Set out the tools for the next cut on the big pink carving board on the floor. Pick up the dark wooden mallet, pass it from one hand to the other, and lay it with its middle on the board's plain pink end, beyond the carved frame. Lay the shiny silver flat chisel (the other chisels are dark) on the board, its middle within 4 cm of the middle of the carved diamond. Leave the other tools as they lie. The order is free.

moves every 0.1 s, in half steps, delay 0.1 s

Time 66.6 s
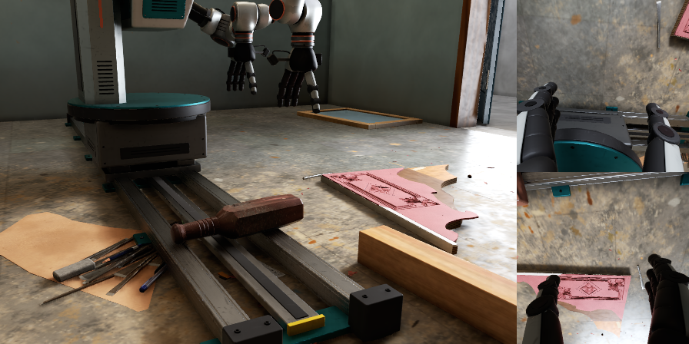C515 R529538569500600500458500591126t500425645i523574647m500574647r477574647e527398544 L489534653500600500542500409126t500576645i523426647m500426647r477426647e471486733

hold
B500498497
B500495489
B500489479
B500483469
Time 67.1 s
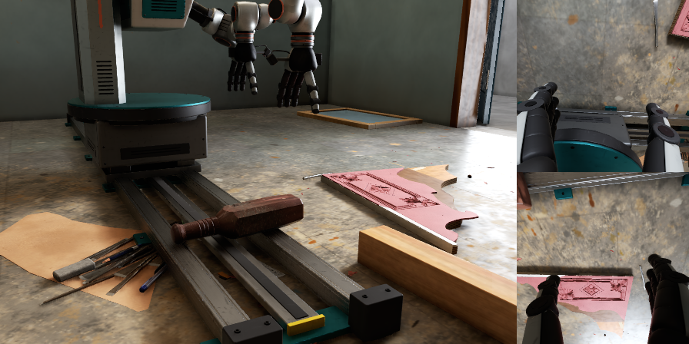C515 R528538565500600500460500592126t500425645i523574647m500574647r477574647e526398541 L490534649500600500540500408126t500576645i523426647m500426647r477426647e473486731

B501477459
B502473450
B503468442
B505464436
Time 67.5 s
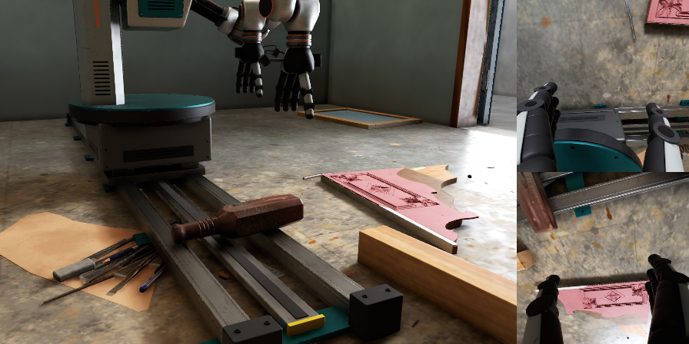C515 R524538544500600500470500595126t500425645i523574647m500574647r477574647e518398519 L496534632500600500530500404126t500576645i523426647m500426647r477426647e489486714

B507461431
B510459426
B513458423
B515458422
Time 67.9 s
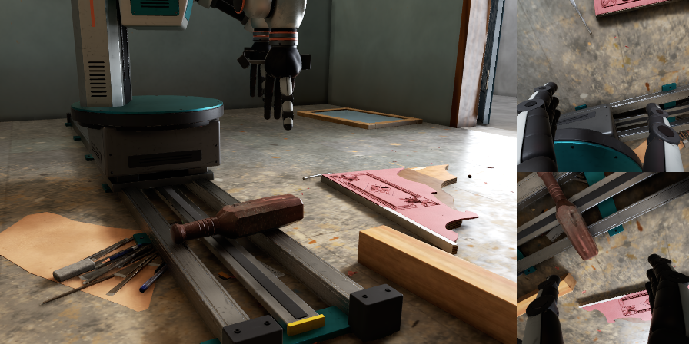C515 R510538502500600500494500600126t500425645i523574647m500574647r477574647e502398483 L505534594500600500506500400126t500576645i523426647m500426647r477426647e514486680

B517459423
B520462424
B522465427
B521468432
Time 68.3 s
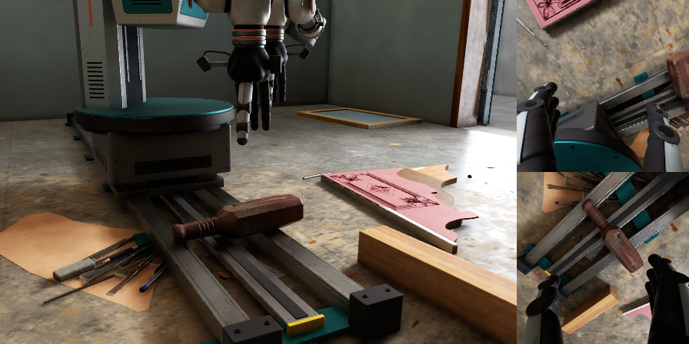C515 R495538470500600500515500599126t500425645i523574647m500574647r477574647e478398450 L508534561500600500485500401126t500576645i523426647m500426647r477426647e538486638

B520471438
B520476444
B518482452
B514486462
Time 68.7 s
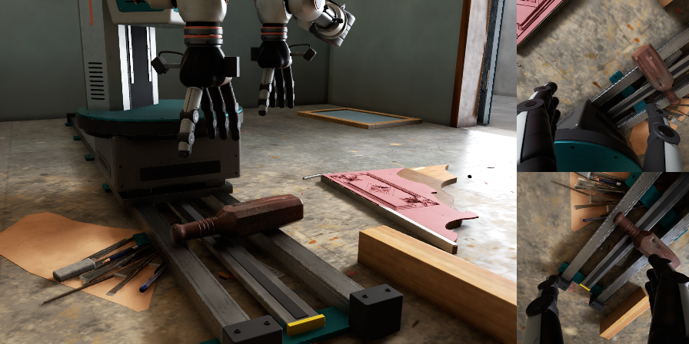C515 R475538443500600500536500593126t500425645i523574647m500574647r477574647e457398428 L508534529500600501464500407126t500576645i523426647m500426647r477426647e552486601

B511489471
B508493481
B504497492
hold
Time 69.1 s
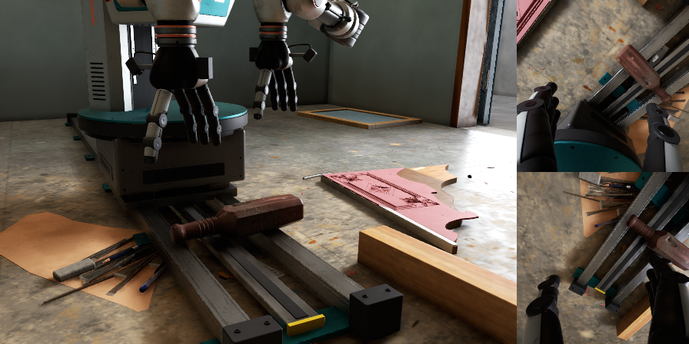C515 R468538435500600500543500590126t500425645i523574647m500574647r477574647e447398420 L507534518500600501457500410126t500576645i523426647m500426647r477426647e558486584

hold
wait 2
Li500499500r500499500
Li500493497r500493497
Li500486493r500486493
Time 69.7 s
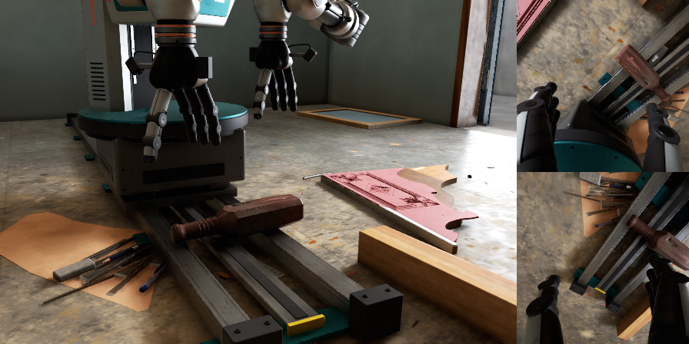C515 R468538435500600500543500590126t500425645i523574647m500574647r477574647e447398420 L507534518500600500457500410126t500576645i523425646m500426647r477425646e558486583

Li500482490r500482490
Li500480487r500480487
Li500485489r500485489
Li500490492r500490492
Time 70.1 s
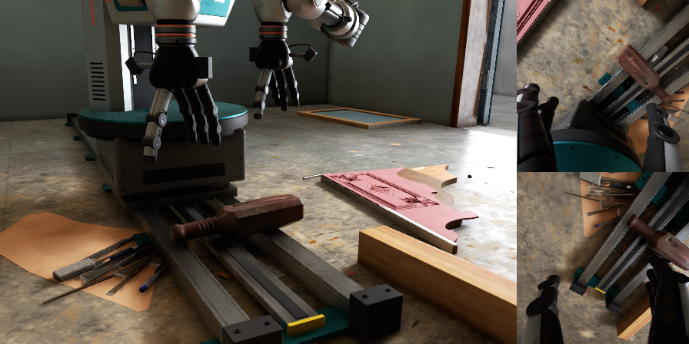C515 R468538435500600500543500590126t500425645i523574647m500574647r477574647e447398420 L507534518500600500457500410126t500576645i523405635m500426647r477405635e558486583

hold
hold
hold
Re480506492
Re465512486
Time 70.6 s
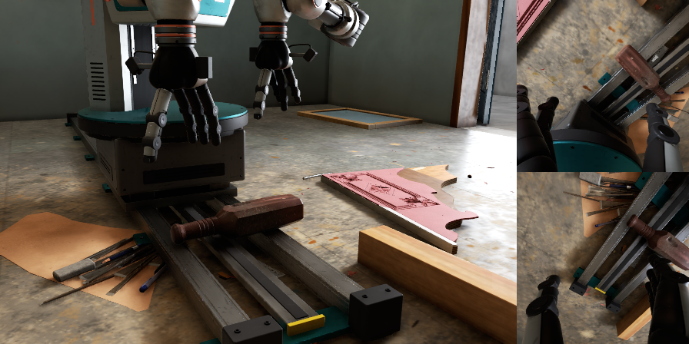C515 R468538435500600500543500590126t500425645i523574647m500574647r477574647e447398420 L507534518500600500457500410126t500576645i523398629m500426647r477398629e558486583

Re458514483
Re454518484
Re450522483
Re446528482
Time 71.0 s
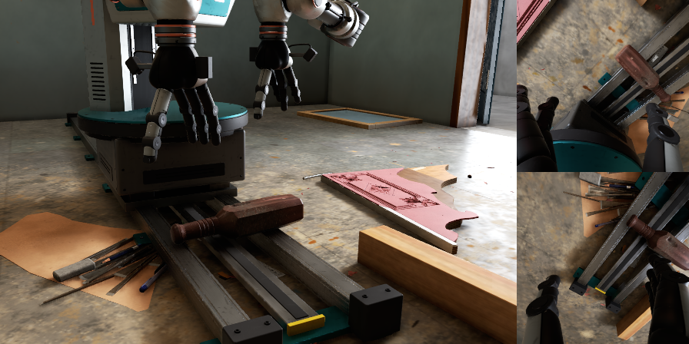C515 R468538435500600500543500590126t500425645i523574647m500574647r477574647e438401417 L507534518500600500457500410126t500576645i523398629m500426647r477398629e558486583

Re441532481
Re438540483
Re434546484
Re430552487
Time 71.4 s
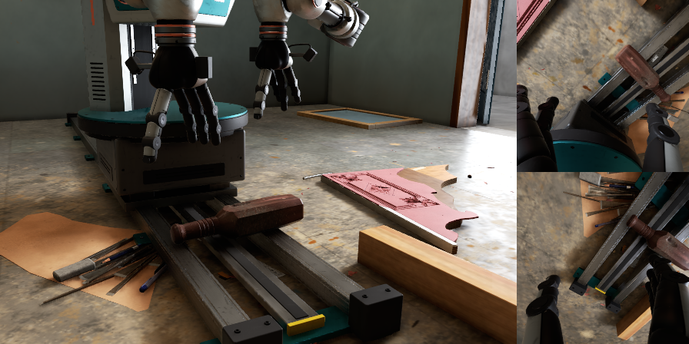C515 R468538435500600500543500590126t500425645i523574647m500574647r477574647e425408413 L507534518500600500457500410126t500576645i523398629m500426647r477398629e558486583

Re429560489
Re429566493
Re432570497
Re437576502
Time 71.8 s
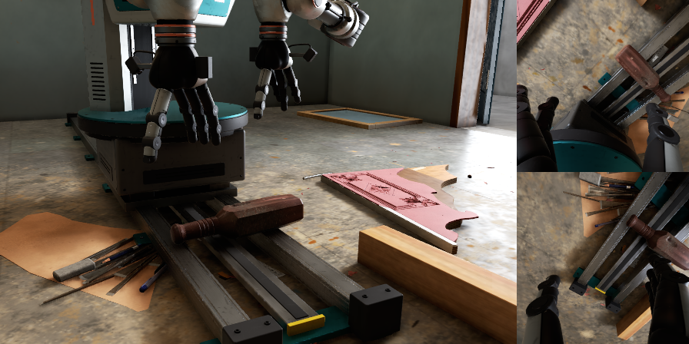C515 R468538435500600500543500590126t500425645i523574647m500574647r477574647e409421411 L507534518500600500457500410126t500576645i523398629m500426647r477398629e558486583

Re440576505
Re451574509
Re461558511
Re475540507
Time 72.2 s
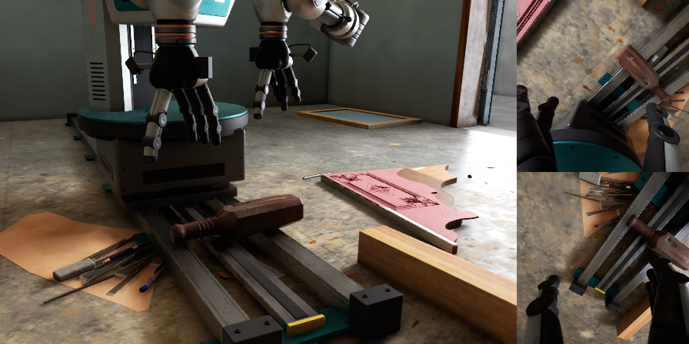C515 R468538435500600500543500590126t500425645i523574647m500574647r477574647e396437412 L507534518500600500457500410126t500576645i523398629m500426647r477398629e558486583

Re487526505 Le500498500
hold
Re494510503 Le502500500
hold
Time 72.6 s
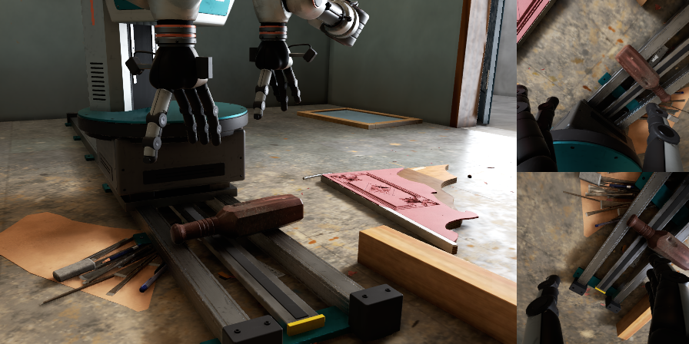C515 R468538435500600500543500590126t500425645i523574647m500574647r477574647e393443413 L507534518500600500457500410126t500576645i523398629m500426647r477398629e558485583

hold
hold
Re496508501 Le502500500
hold
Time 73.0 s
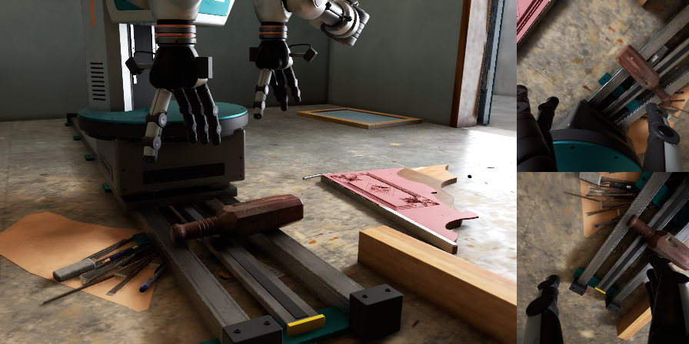C515 R468538435500600500543500590126t500425645i523574647m500574647r477574647e392444413 L507534518500600500457500410126t500576645i523398629m500426647r477398629e558485583

Rt500501500i500499500m500499500r500499500 Lt500499500m500501500
R503502506500510502500t500506500i500494500m500494500r500494500 L512506518500494500500t500493500m500507500
R509506515503522506500t500512500i500488500m500488500r500488500 L527514544500488500500t500488500m500512500
R515508526505534507500t500511500i500489500m500489500r500489500e519538494 L539522566500482500500t500489500m500511500
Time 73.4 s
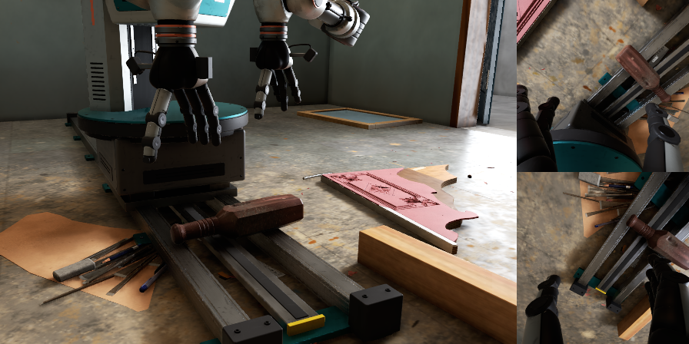C515 R468538435499600500546500589126t500427645i523571647m500571647r477571647e392446413 L508535520500600500458500409126t500573645i523398629m500428647r477398629e559485585

R518510533506546509500t500509499i500490499m500490499r500490499e528546495 L548526581500478500500t500491499m500511499
R521510535508552509500t500507499i500489499m500489499r500489499 L553528588500476500500t500493500m500511500
R517514537510552510500t500506500i500496500m500496500r500496500 L552528590502476500500t500494500m500511500
R521512537510552508500t500506500i500495500m500495500r500495500 L550528590502476500500t500494500m500512500
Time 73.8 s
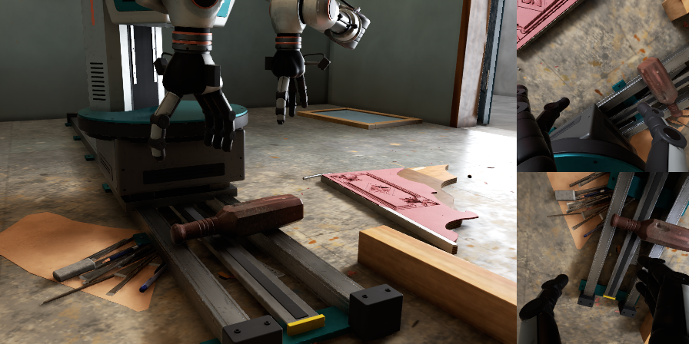C515 R471540442494600506572500570100t500439645i523557647m500557647r477557647e397456412 L518540537500600500473500404100t500561645i523398629m500444647r477398629e564487606

R521512537511552506500t500504500i500499500m500499500r500499500 L550530590500474500500t500493499m500512496
R519512537513552506500t500503501i500494500m500494500r500494500 L548528591500474500500t500492499m500512491
R517514535513552506500t500500499i500498500m500498500r500498500 L546528591502474500500t500492500m500513486
R517514535513552504500t500501500 L546530591502474500500t500491499m500511488
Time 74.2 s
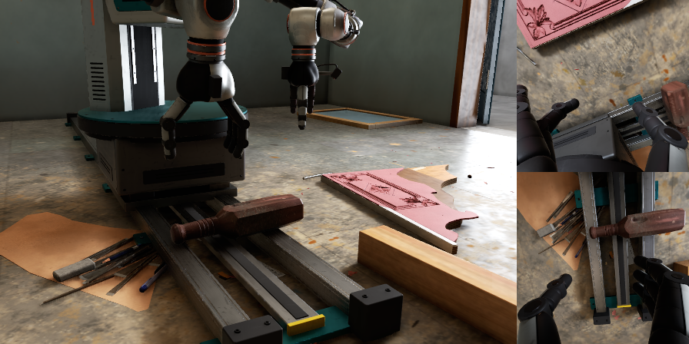C515 R476543451494598518593500536091t500444645i523553646m500553646r477553646e401463412 L529546557500600500493500400076t500554645i523398629m500459643r477398629e564486633

R519512537513552502500t500510500i500495500m500495500r500495500 L546530591500476500500t500491496m500511493
R519512537512552500500t500503500i500501500m500501500r500501500 L544530593500476500500t500490492m500510497
R517512535514552497500 L542530594500474500500t500491489m500506499
R517512537514552497500 L540530594500474500500t500488487m500505499
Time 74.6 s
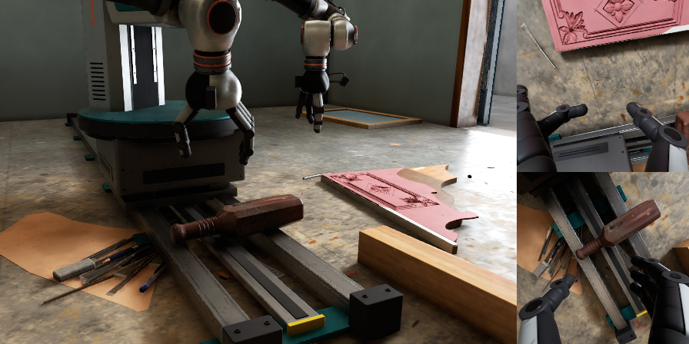C515 R480546459501596528600500496083t500448645i523549647m500549647r477549647e402467413 L539553577500600500512500401052t500543642i523398629m500473631r477398629e558481657

R515512538513552495500i500501500m500501500r500501500 L538530595500474500500t500489491
R515514538513552493500 L536530595500472500500t500491495
R515514538511552494500 L536530595500472500500t500494498
R517514537511552494500 L534532595500474500500t500495500m500501500
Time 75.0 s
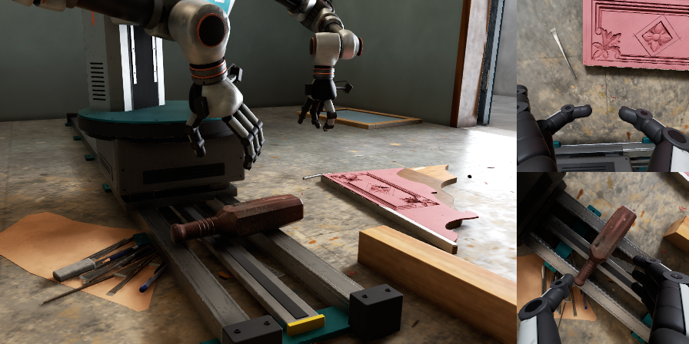C515 R484548466514593534592500461086t500447645i523551647m500551647r477551647e399469415 L547559595500600500530500405035t500531630i523398629m500478630r477398629e549473677

R517512537511552492500e486522513 L533532598502474500500t500495500
R515512538508550490500e483532517 L531530598502472500500t500494499i500502502m500504498r500502502
R515512538508550488500e479546526 L528530596500472498500t500498500i500499500m500501500r500499500
R512510532506542491500e477550531 L524528585500476498500i500500501m500503500r500500501
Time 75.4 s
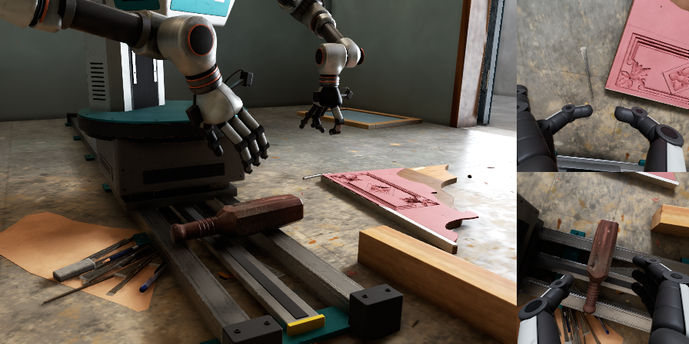C515 R488551475534589531567500425087t500447645i523551647m500551647r477551647e396475418 L555567620500600500552501414027t500524629i523398629m500479630r477398629e540464688

R509508525504532491500e481544530 L521522567500482500500i500499499m500498501r500499499
R507506515503520493500e486530521 L512514542500488500500
Li500499499r500499499
hold
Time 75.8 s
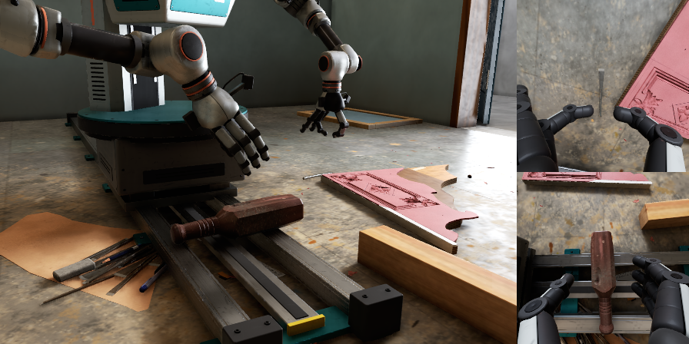C515 R491553481547585524546500411087t500447645i523551647m500551647r477551647e393485424 L559572634500600500563500423026t500523629i523398629m500480630r477398629e535460693

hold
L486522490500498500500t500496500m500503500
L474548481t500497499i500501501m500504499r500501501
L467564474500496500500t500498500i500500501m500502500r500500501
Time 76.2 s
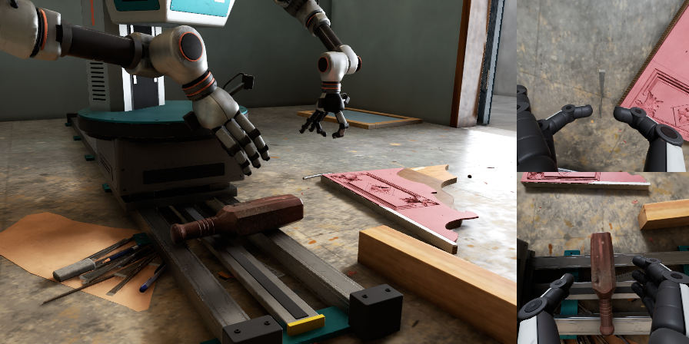C515 R491553481547585524546500411087t500447645i523551647m500551647r477551647e393485424 L558574634500600500564500423026t500523629i523397629m500479630r477397629e536461693

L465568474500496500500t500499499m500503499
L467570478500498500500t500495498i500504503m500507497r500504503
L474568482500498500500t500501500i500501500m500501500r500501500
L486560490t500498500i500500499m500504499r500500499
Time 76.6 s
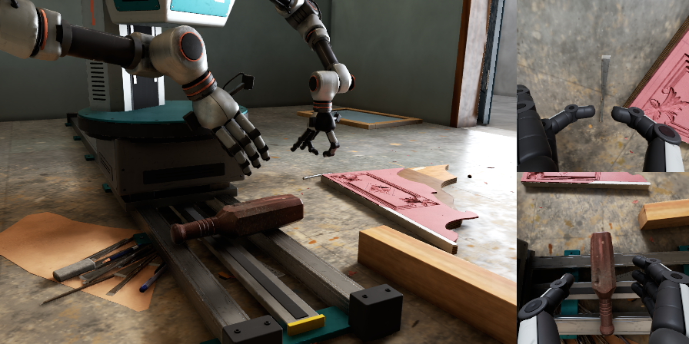C515 R491553481547585524546500411087t500447645i523551647m500551647r477551647e393485424 L551589629500600500566500425019t500520628i523399631m500484629r477399631e538472687

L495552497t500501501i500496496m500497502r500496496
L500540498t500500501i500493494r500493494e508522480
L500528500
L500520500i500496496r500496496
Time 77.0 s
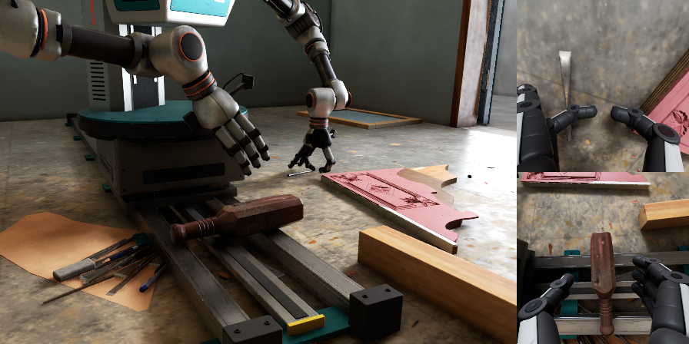C515 R491553481547585524546500411087t500447645i523551647m500551647r477551647e393485424 L549601627500600500566500425018t500519629i523402633m500484630r477402633e539480682

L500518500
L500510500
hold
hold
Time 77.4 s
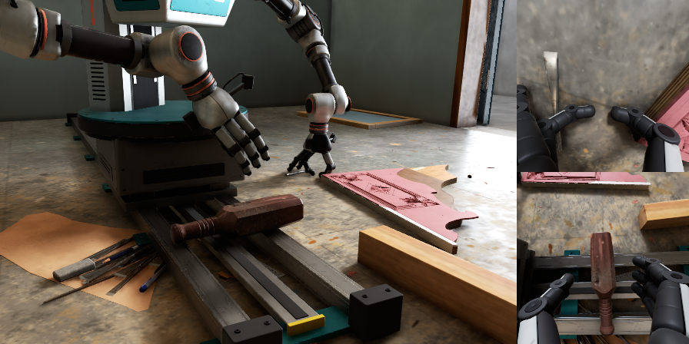C515 R491553481547585524546500411087t500447645i523551647m500551647r477551647e393485424 L549604627500600500566500425019t500519628i523398629m500482630r477398629e540482680

L500482500t500504501m500496501
L496460503t500505501m500495501
L485452509t500503500m500496500
L471458518m500499500
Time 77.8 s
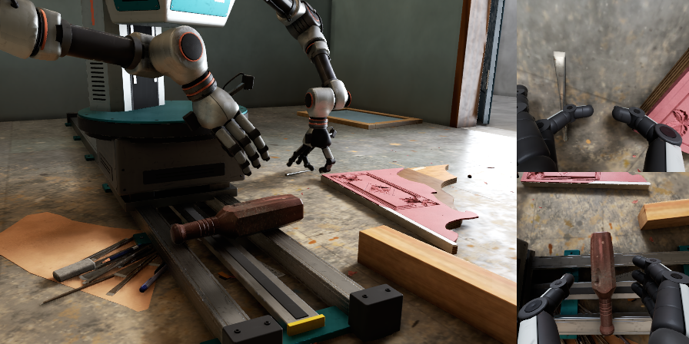C515 R491553481547585524546500411087t500447645i523551647m500551647r477551647e393485424 L548598628500600500566500425026t500522629i523398629m500479631r477398629e539479682

L455476529
L446498535500502500500
L454520527
L472534515
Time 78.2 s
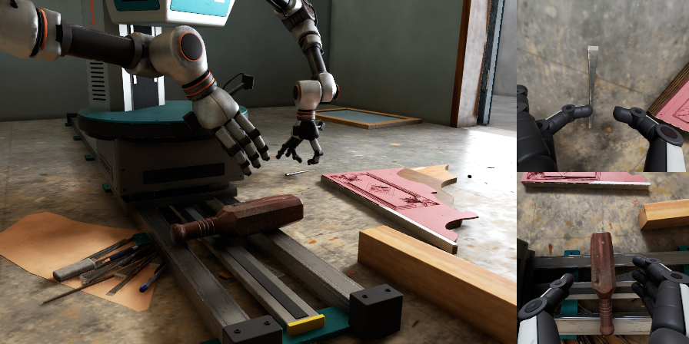C515 R491553481547585524546500411087t500447645i523551647m500551647r477551647e393485424 L538595634500600500566500425026t500523629i523398629m500479630r477398629e536473688

L487536507
L496532503
L500526500
L500520500
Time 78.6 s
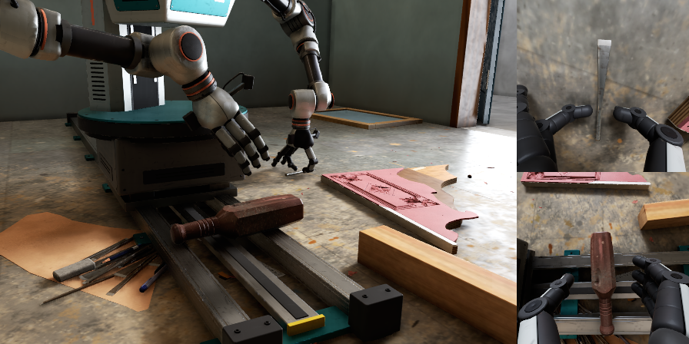C515 R491553481547585524546500411087t500447645i523551647m500551647r477551647e393485424 L536602635500600500566500425026t500523629i523398629m500479630r477398629e535477687

L500510502
hold
L500504500t500500501
Lm500500501
hold
L498502502
L496502503m500500502
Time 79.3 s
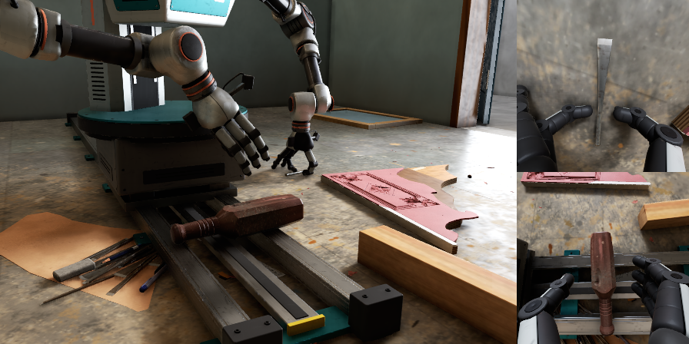C515 R491553481547585524546500411087t500447645i523551647m500551647r477551647e393485424 L536604635500600500566500425026t500523628i523398629m500479630r477398629e535479686

hold
L498502502
Lm500498502
Lt500499501
Lt500497500m500502501
Lt500495500m500505500
Lt500495500
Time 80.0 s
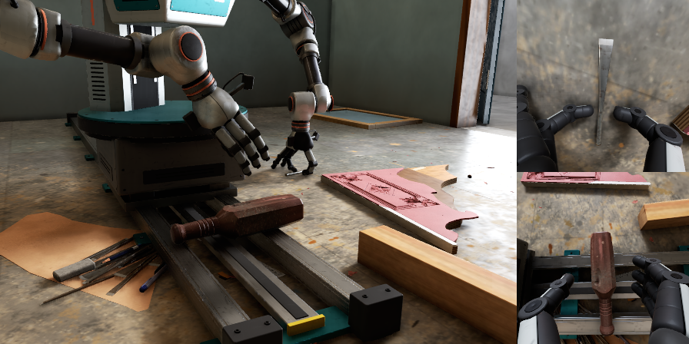C515 R491553481547585524546500411087t500447645i523551647m500551647r477551647e393485424 L536603636500600500566500425025t500523629i523398629m500480631r477398629e535479686

Lt500496500m500505500
Lt500496500m500505500
L498502500m500505500
Lt500496500m500505500
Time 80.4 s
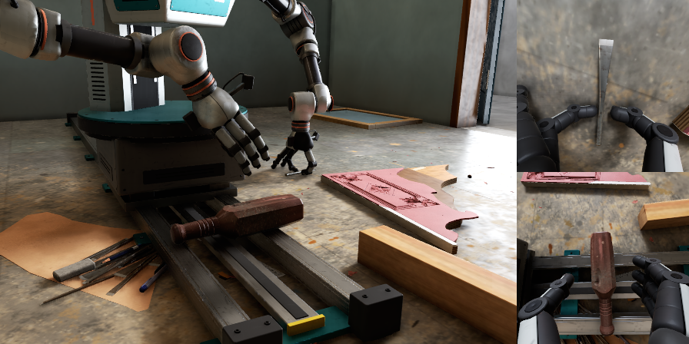C515 R491553481547585524546500411087t500447645i523551647m500551647r477551647e393485424 L536604636500600500566500425015t500519629i523398629m500486630r477398629e535479686

Lt500496500m500505500
Lt500496500m500505500
Lt500496500m500505500
Lt500496500m500505500
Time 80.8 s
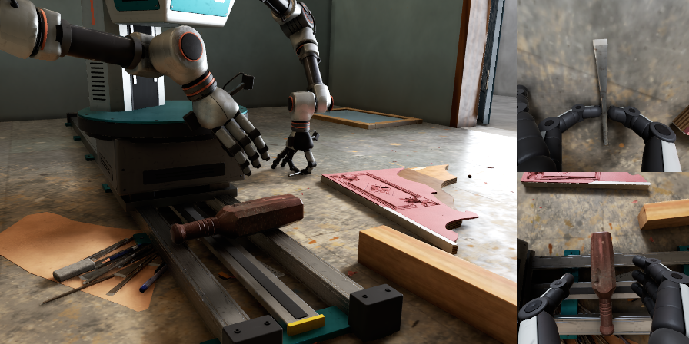C515 R491553481547585524546500411087t500447645i523551647m500551647r477551647e393485424 L536604636500600500566500425006t500515629i523398629m500491630r477398629e535479686

Lt500499499m500503499
Lt500495496i500503503m500508494r500503503
Lt500492494i500505504m500514490r500505504
Lt500491494i500506505m500515490r500506505
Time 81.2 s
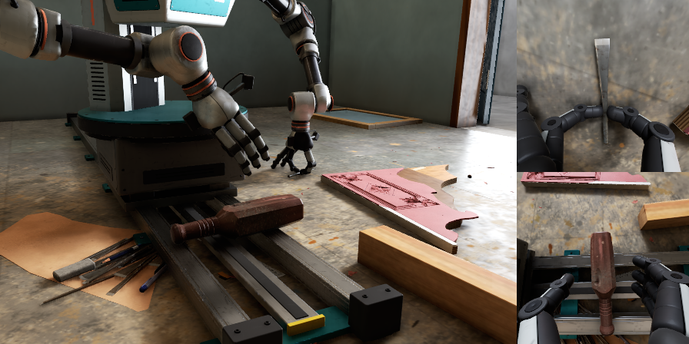C515 R491553481547585524546500411087t500447645i523551647m500551647r477551647e393485424 L536604636500600500566500425003t500514629i523398630m500493630r477398630e535479686

Lt500490495i500506505m500516490r500506505
Li500506505r500506505
Li500506505r500506505
Li500506505r500506505
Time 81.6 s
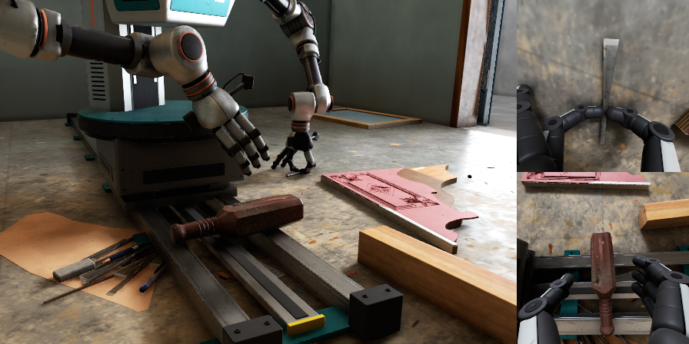C515 R491553481547585524546500411087t500447645i523551647m500551647r477551647e393485424 L535604636500600501566501425001t500513628i523401632m500494630r477401632e535479686

L502500498
L502492498
L502484498i500506505m500516489r500506505
L500478500i500506505r500506505
L500472502i500507505r500507505
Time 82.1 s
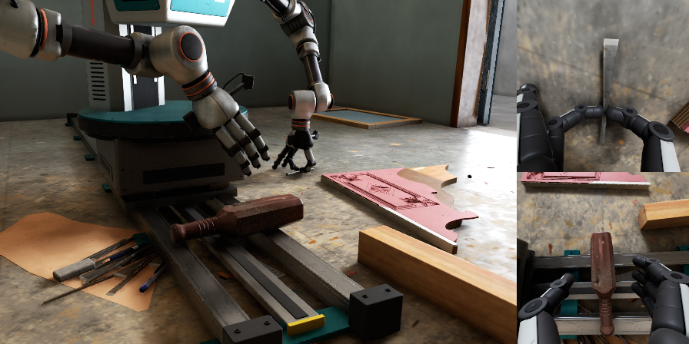C515 R491553481547585524546500411087t500447645i523551647m500551647r477551647e393485424 L535602636500600500566501425001t500513628i523405635m500494630r477405635e535478687

L500454500i500504503r500504503
L502434498
L512426488500494500500
L521428474500484502500
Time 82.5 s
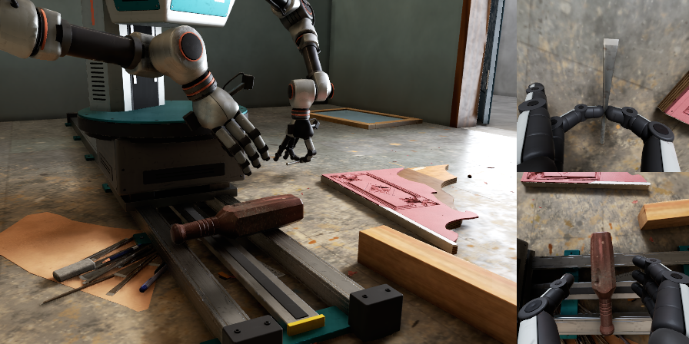C515 R491553481547585524546500411087t500447645i523551647m500551647r477551647e393485424 L535594636500600500566500425001t500513628i523411640m500494630r477411640e534470691

L534450455500474502500
L548474442500466502500e527518472
L555488435500464502500
L554490433500462502500
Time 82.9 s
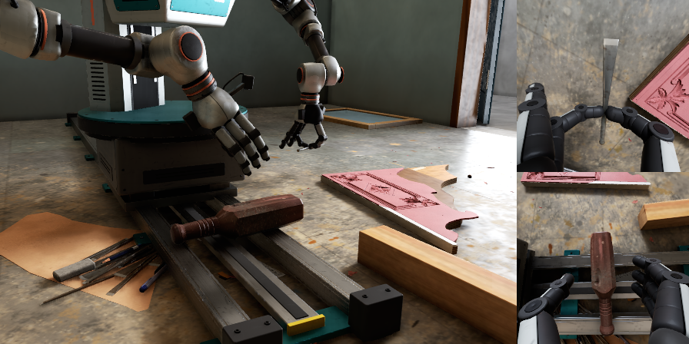C515 R491553481547585524546500411087t500447645i523551647m500551647r477551647e393485424 L543580627499600500579501438001t500513628i523411640m500494630r477411640e537468690

L554490433500462502500
L554490433500462502500
L554492433502462502500
L554492433502462500500
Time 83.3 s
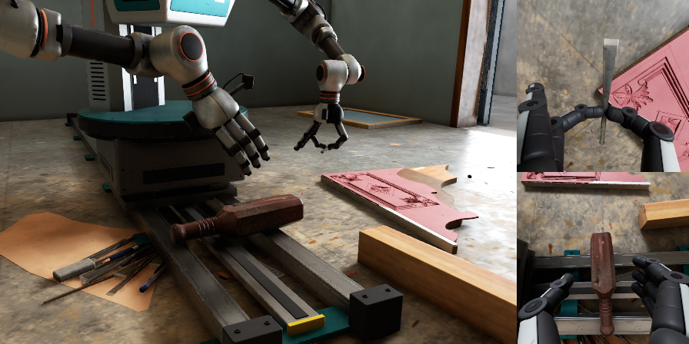C515 R491553481547585524546500411087t500447645i523551647m500551647r477551647e393485424 L555578612497600500593503464001t500513628i523411640m500494630r477411640e543476681

L554490433500462500500
L554490433500462500500
L553492435500462502500
L553492435500462500500
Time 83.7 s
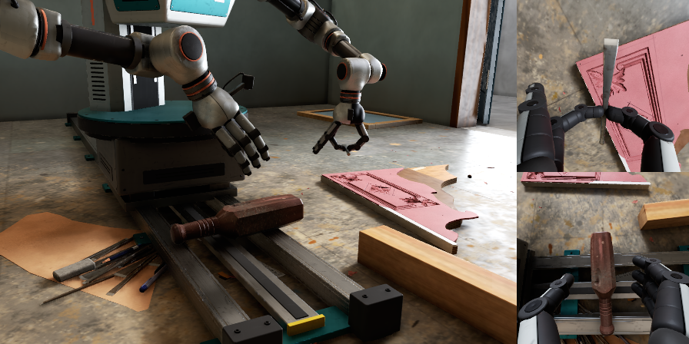C515 R491553481547585524546500411087t500447645i523551647m500551647r477551647e393485424 L567576596496600500600504492001t500513628i523411640m500494630r477411640e549483669

L554490433500462500500e527516440
L553490435498464500500
L545492447498470500500t500491495m500516488
L533494459500476500500
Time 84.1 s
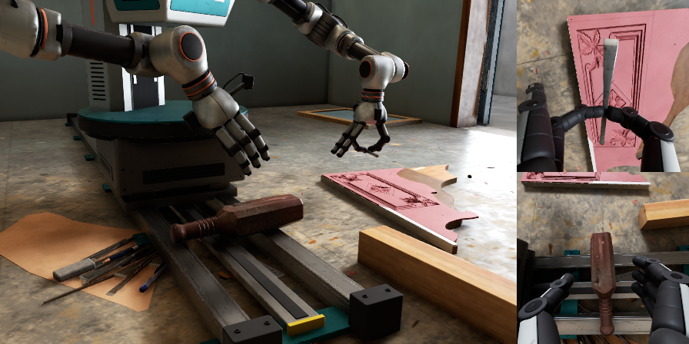C515 R491553481547585524546500411087t500447645i523551647m500551647r477551647e393485424 L579574582495600499598505521001t500513628i523411640m500494630r477411640e555487656

L518496476
hold
hold
hold
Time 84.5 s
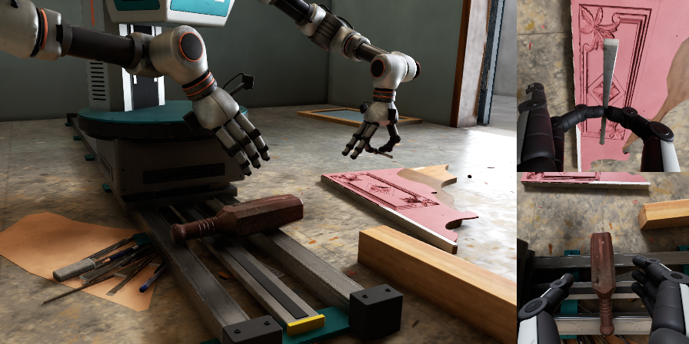C515 R491553481547585524546500411087t500447645i523551647m500551647r477551647e393485424 L584573576495600499595505532001t500513628i523411640m500494630r477411640e557489650

L508526486497500507500
L515550473494498513500
L517564470495500515500
L514566475496500513500
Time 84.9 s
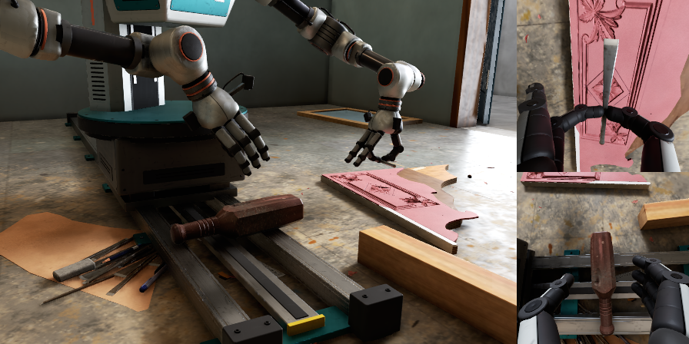C515 R491553481547585524546500411087t500447645i523551647m500551647r477551647e393485424 L586580572488599496594513532001t500513628i523411640m500494630r477411640e557492645

L507564484497500507500
L505554493
L502540498
L500528500
